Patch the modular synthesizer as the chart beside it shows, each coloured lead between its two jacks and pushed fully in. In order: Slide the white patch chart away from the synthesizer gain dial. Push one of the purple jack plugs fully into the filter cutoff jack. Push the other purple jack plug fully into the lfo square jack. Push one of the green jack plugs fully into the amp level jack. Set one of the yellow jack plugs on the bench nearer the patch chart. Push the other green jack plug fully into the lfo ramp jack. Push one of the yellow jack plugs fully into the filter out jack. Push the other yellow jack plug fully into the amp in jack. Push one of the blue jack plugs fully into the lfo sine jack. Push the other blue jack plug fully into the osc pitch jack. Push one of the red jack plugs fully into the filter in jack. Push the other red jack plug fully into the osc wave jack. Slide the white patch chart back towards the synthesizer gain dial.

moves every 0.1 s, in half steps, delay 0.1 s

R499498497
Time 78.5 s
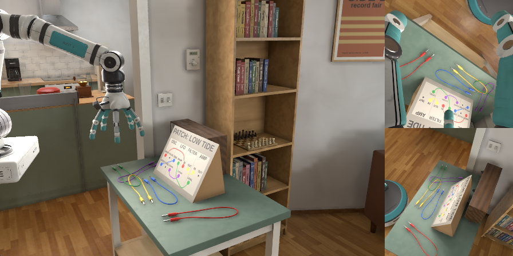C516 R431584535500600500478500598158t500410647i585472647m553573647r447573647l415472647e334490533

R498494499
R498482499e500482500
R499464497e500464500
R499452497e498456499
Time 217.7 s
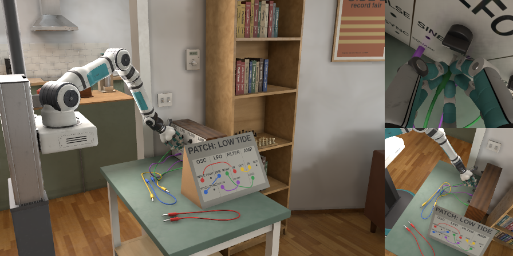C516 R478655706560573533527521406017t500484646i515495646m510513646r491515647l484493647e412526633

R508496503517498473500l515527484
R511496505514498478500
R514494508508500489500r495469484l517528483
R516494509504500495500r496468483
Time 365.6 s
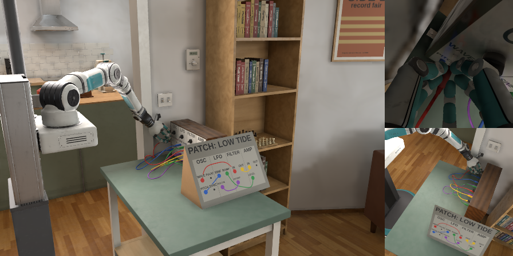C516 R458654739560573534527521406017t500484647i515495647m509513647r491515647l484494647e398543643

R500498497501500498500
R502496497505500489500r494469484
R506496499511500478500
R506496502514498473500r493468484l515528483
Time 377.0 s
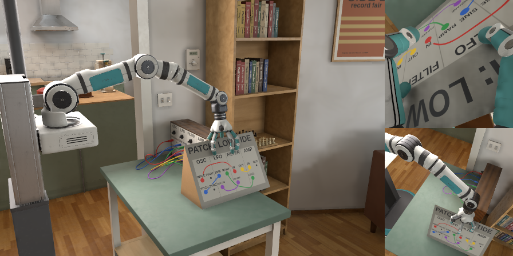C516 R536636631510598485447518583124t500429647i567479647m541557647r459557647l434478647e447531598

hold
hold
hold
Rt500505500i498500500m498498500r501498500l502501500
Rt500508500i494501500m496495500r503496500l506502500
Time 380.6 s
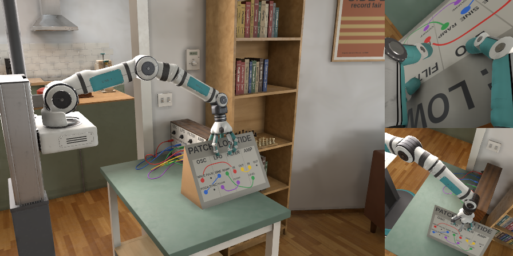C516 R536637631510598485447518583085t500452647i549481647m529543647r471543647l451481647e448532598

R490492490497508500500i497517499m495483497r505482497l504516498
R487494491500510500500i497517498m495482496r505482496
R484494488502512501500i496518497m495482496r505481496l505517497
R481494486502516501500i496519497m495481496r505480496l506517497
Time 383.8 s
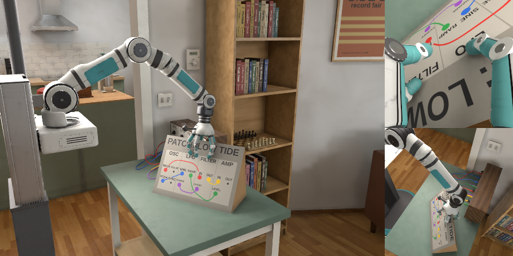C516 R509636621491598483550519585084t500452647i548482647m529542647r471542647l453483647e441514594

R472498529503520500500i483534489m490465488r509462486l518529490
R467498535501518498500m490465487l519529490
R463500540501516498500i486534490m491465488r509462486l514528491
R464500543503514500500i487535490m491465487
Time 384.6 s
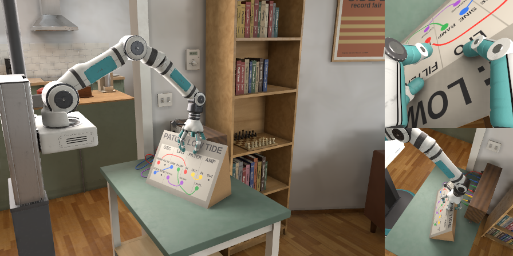C516 R495636638487598485566519572082t500452647i543482646m528540647r471542647l456484646e436512601

R474502543503506500500i489536490r510459484l513530491
R480502535l512530491
R486502527r510459484
R489502519504502498500m492464486l512531491
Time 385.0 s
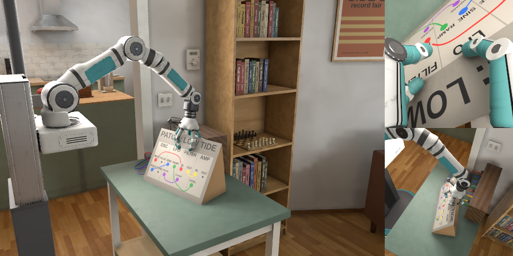C516 R490636646487598485568520570082t500452647i543481646m528539647r471541647l456484646e433513606

R492502514i490536491r511458484
R495500506503502500500i491536491
Rr511458483l512532491
hold
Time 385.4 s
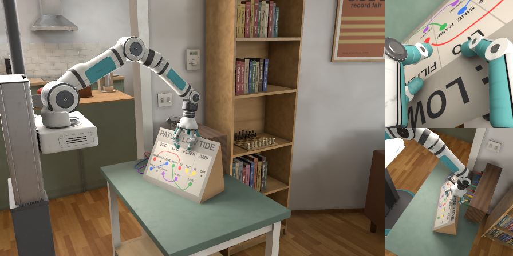C516 R489636649487598486569519570081t500452647i542480646m528538646r471541647l455484647e433513607

Ri492536491m492466487
hold
R500502500503502500500i493536492l511533491
R502502501503504500500m493466487
R502502501503506500500i493536492
R503502502i494536492r510458483l511534490
R502502504503504500500
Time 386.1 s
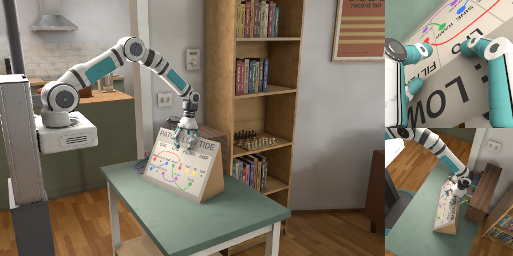C516 R489636649487598486571519568080t500452647i541478646m528537646r472540647l455483647e433514607

R502502504503506500500i495537492m492469488l511535490
Rm492470488
R503502502503504500500i496538492m492471488
R503502502504506501500m492472489
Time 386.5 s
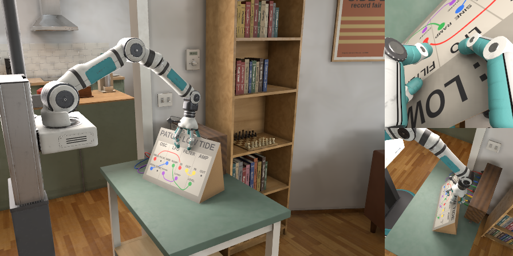C516 R489636650487598486572519566078t500452647i541476646m529535646r472540647l454483647e433514608

Ri497539492m492473489
Rm492474490
Ri498538492m492475490r508458483
Rm492476491
R501502498503502500500m492477491l512535490
R500498497500500500500i499538493
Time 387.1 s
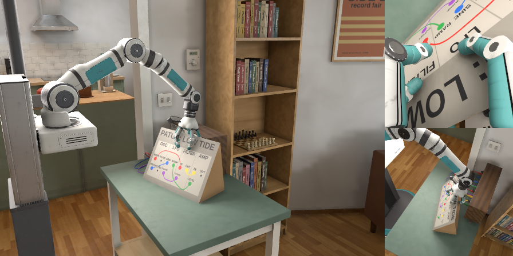C516 R489636650486598487573519565078t500452647i541476646m529534646r472540647l454483647e433515608

Rm491478492
Rm492479492
Ri500537494m492480493
R500498497500500500500l513536489
Ri501537494m491481494
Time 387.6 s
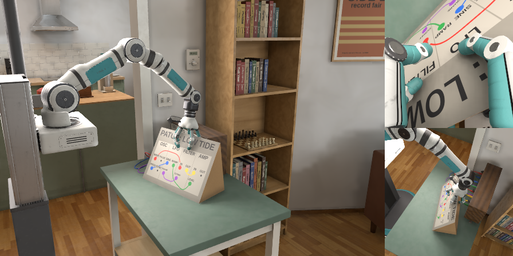C516 R489636650486598486573520565078t500452647i541477646m528535646r472540647l454483647e433515608

Rm491481494
Rm492482494
R500498497500500500500i501536494
Ri502536494m491483494r508457482
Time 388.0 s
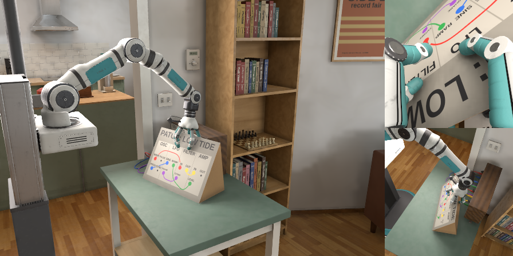C516 R489636650486598486572520566079t500452647i541478646m528535646r472540647l455483647e433515608

Rm492483495
Ri502535494
Rt500499500i503535495m492485496r507458483l511535489
Rt500495500i508533495m494488496r505460484l507534490
Rt500492500i512532496m497492498r502463486l503533491
Rt500489500i518530496m500497499r499466488l498532492
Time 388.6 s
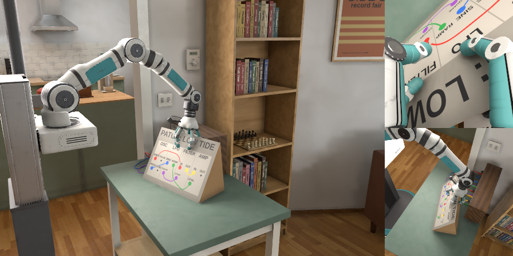C516 R489636650486598486571520567082t500450647i542480646m528537646r472540647l456483646e433515608

Ri520528496m502498499r497468489l494531493
Rt500495500i523527496m504499500r496469490l491529494
Ri524526496m505500500r495469490l489528495
Ri522524496m506500500r494469491l487526496
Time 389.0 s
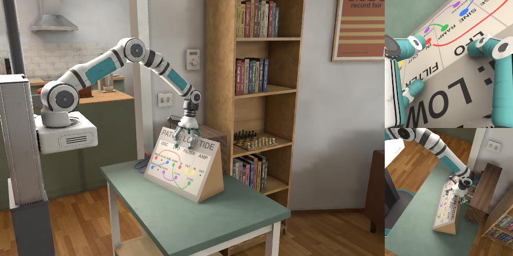C516 R489635650485598486571520567093t500440647i550485645m529543646r470543647l455487645e433515608

Ri521522497m507500500r494469491l485524497
Ri518521496m507499500r494469492l484522497
Ri515520496m506499500r495469492l482521497
Rm504500500r495470493l482520497
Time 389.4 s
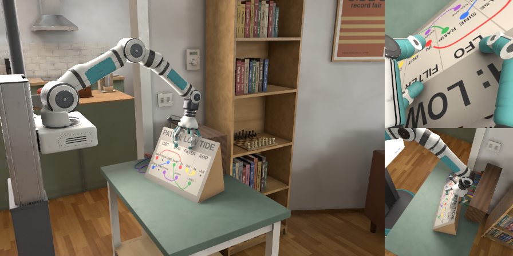C516 R489635650485598486571521568100t500440647i563489646m535546646r466545646l451489645e433515608

Ri509518497r495471493l481519497
Ri508517497l481518497
Ri507516498m502500501r495472494l483518497
Ri506515498m501501501r495473494l485517497
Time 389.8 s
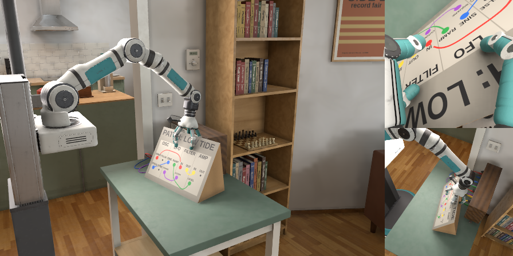C516 R489635650485598486570521568102t500440647i564489646m537547646r465545646l441489646e433515608

Ri505514498l488516497
Ri504513498m498501500r495474495l489514497
Ri503512499r496475495l492513498
R505502496501508496500i502511499m498501500r496476496l493513498
R507496498504510495500i502511499r496477496l494512498
R508488499i501511499r496478496l496511498
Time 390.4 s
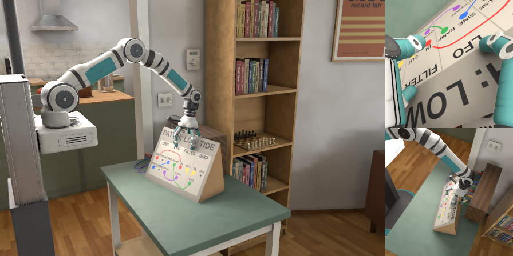C516 R489635651485598486571520567102t500440647i563488647m536548647r464544646l436489646e433515608

R507478500i501510499r497479496l498510499
R506466502r497479496l501508499
R506456502i498508499r499482497l504506500
R506442505i497506499r501488498l506504500
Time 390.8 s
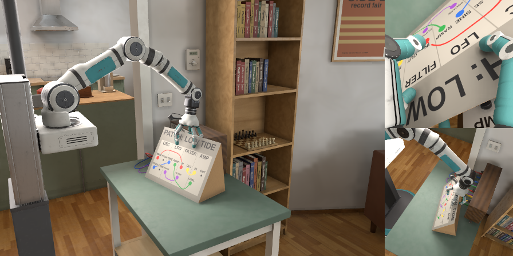C516 R491630651486598488573519566101t500440647i564489647m536549647r458534645l432493646e432511606

R508432506i496503499r502495499l507500500
R510426507i496500500r502506502l506492501
R509430504i497493501r503517503l504489501
R506454502i498491501r502519503
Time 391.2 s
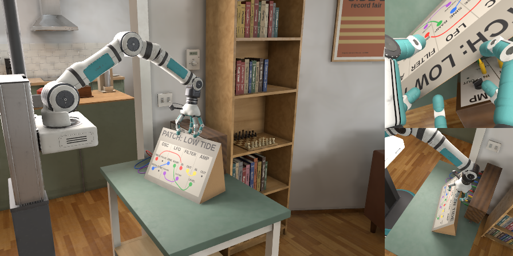C516 R492617653486598488574518565097t500440647i560493646m536549647r459527644l439493646e430508605

R501482498i499491500r502515501l502492500
Ri499493500r503509500
hold
Rr502503500
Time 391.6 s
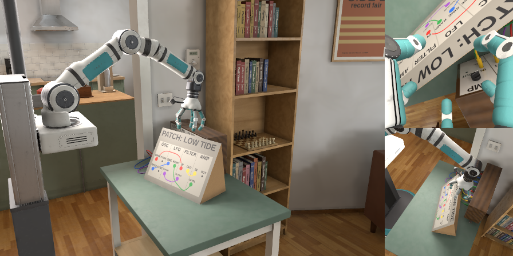C516 R493612654486598488574518565104t500440647i558483647m536549647r463546647l442482647e429506604

hold
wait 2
R499498494
hold
R500498497
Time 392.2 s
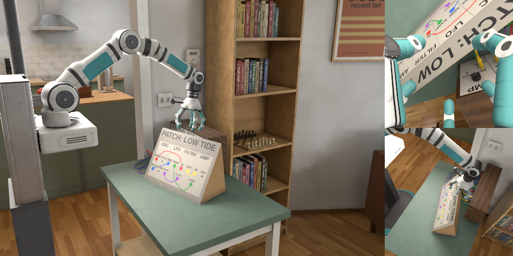C516 R493612653486598488574518565105t500440647i557481647m536549647r465549647l443481647e429506604

hold
R496490502
R491468509
R481452523
R467446542
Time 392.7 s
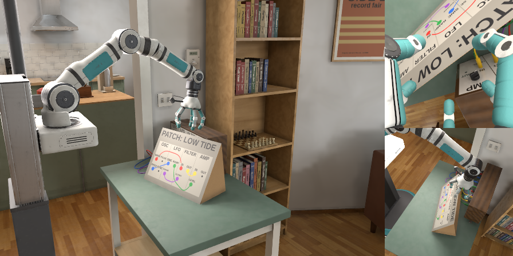C516 R492609655486598488574518565105t500440647i557481647m536549647r465549647l443481647e428505604

R453450555
R448454561
R447460558
R455466549
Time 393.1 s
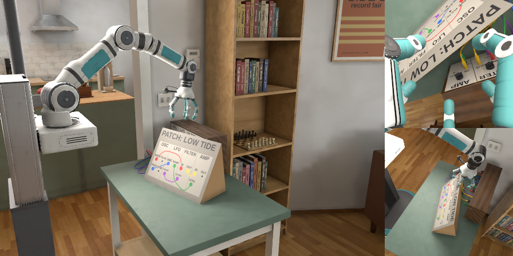C516 R483598666486598488574518565105t500440647i557481647m536549647r465549647l443481647e422502608

R464472538
R472478529
R480486517
R491492506
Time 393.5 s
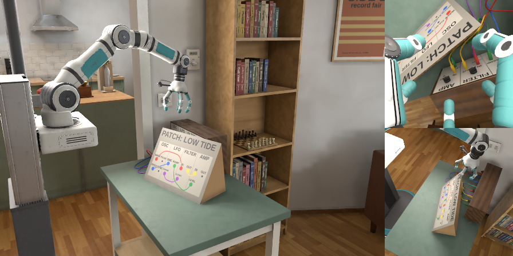C516 R475592676486598488574518565105t500440647i557481647m536549647r465549647l443481647e418501611

hold
R500498497
hold
hold
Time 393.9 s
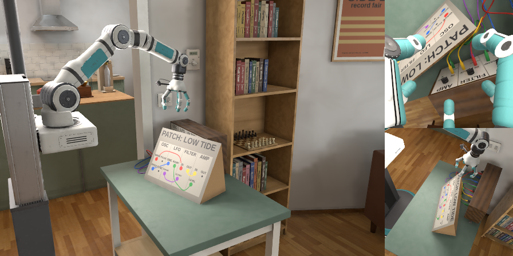C516 R474592677486598488574518565105t500440647i557481647m536549647r465549647l443481647e418501611

hold
hold
hold
hold
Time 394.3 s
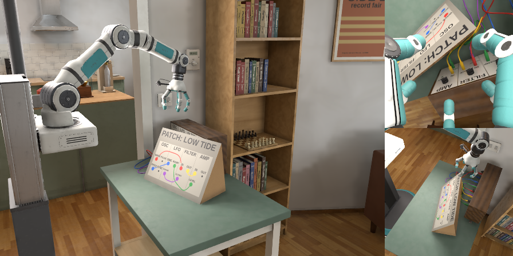C516 R474592677486598488574518565105t500440647i557481647m536549647r465549647l443481647e418501611

hold
hold
hold
hold
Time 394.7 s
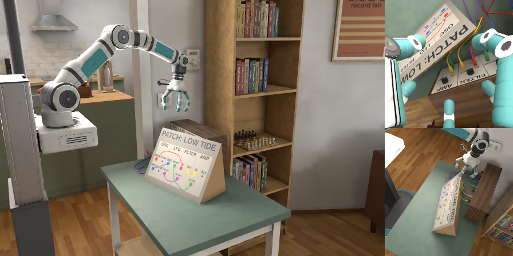C516 R474592677486598488574518565105t500440647i557481647m536549647r465549647l443481647e418501611

done
